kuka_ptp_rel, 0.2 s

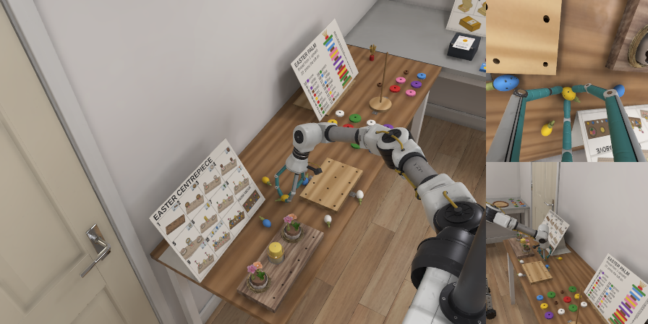R joints 69 53 -99 39 -58 60 88, 643 -480 19, 17 26 -95, 37 88 31, 23, tips 0 -17 199, 16 9 199, -16 10 199. Torso joints 400. Base. Camera 21 509 1388, 45 -55 -70, -83 -55 -10

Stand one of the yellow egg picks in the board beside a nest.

PTP_REL {A1 1.01, A2 0.85, A3 -0.17, A4 1.44, A5 -0.67, A6 0.38, A7 0.97}
GRIP(8.2)
